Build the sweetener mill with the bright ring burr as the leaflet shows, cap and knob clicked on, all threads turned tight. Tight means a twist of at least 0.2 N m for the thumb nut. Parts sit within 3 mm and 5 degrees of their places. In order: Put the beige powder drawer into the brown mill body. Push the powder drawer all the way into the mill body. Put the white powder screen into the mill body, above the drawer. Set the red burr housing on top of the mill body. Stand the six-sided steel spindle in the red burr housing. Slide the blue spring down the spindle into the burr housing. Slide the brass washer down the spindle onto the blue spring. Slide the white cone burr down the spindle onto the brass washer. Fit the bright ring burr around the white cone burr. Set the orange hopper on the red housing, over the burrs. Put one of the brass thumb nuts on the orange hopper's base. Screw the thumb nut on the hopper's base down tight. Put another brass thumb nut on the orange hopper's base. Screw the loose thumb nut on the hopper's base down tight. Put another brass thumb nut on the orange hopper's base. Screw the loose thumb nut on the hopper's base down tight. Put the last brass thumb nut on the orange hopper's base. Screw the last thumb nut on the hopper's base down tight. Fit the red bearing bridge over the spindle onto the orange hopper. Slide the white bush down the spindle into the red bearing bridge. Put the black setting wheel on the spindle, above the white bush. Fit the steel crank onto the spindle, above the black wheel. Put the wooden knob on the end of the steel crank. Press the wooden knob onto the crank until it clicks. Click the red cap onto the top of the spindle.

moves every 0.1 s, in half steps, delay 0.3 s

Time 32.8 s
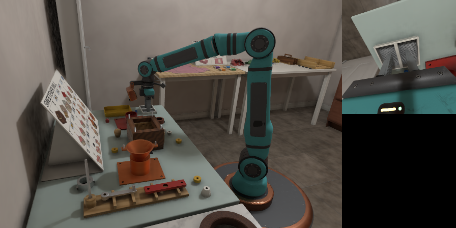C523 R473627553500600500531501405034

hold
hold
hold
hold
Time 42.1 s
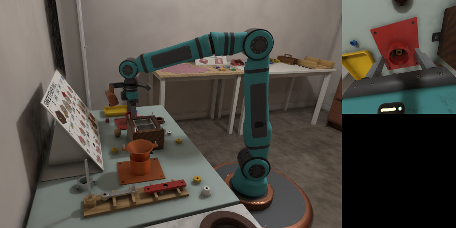C523 R457619512500600500537500407083

R502498501500500500464
R502498501
hold
hold
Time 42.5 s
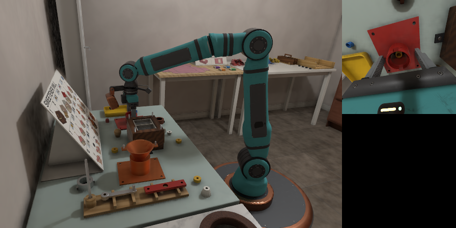C523 R457622512500600500537500407083

hold
hold
R503476499
R504450495500498500500
R509412488500490500500
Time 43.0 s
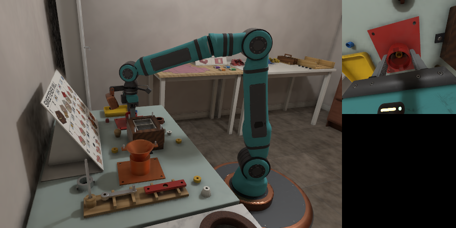C523 R457622512500600500537500407058

R513384479499480502500
R515370469499472502500
R518372462500466500500
R521398455500458500500
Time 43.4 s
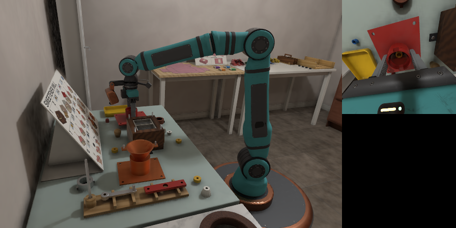C523 R458613511501600500540500408058

R527428446500448500500
R536456430500434500500
R541472415500420500500
R544484405499410499500
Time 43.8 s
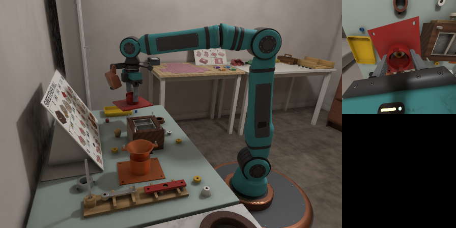C523 R462591503500600500563500422058

R546488402499406498500
R546492401499406498500
R547494402500408500500
R542498409498416500500
